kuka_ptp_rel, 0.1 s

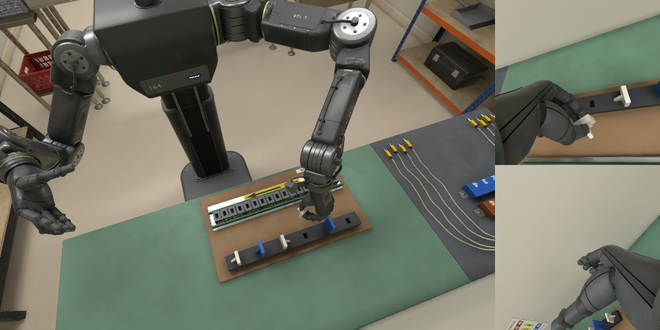R joints 14 37 17 133 68 -62 103, 483 -218 397, 36 93 9, 89 -32 -32, 81, tips 13 -10 103, 18 89 104, 3 90 105, -11 90 102, -24 88 86. L joints 98 49 -117 94 77 -54 81, 562 234 115, -22 -30 -93, -86 -39 33, 6, tips 12 -28 104, 20 -46 105, 5 -48 105, -8 -35 47, -18 -35 43. Torso joints 799. Base. Camera 734 46 751, -50 11 -86, 31 95 -5

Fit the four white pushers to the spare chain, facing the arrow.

L: PTP_REL {A1 -0.02, A2 1.02, A3 -0.06, A4 0.12, A5 3.76, A6 1.56, A7 -11.95}
L: GRIP(0.0)
